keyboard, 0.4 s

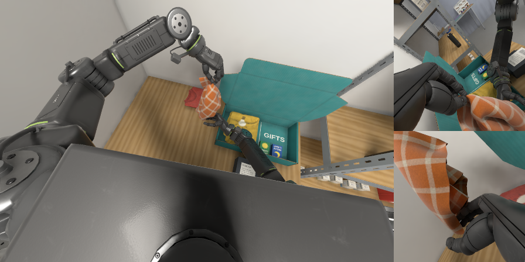R 42 574 317, -100 -5 -5, -5 0 100, 27, tips 13 20 104, 17 60 105, 4 60 105, -10 61 102, -23 62 92. L 60 373 370, 13 99 -4, -95 14 27, 0, tips 12 -38 102, 17 -47 105, 3 -46 104, -11 -41 102, -23 -43 92. Base. Camera 1575, 0 91 41, 100 0 0

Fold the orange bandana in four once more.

R> a1 x6 thumb 0 4 0 index 0 -5 1 middle 0 -5 0 ring 0 -5 0 little 0 -5 0
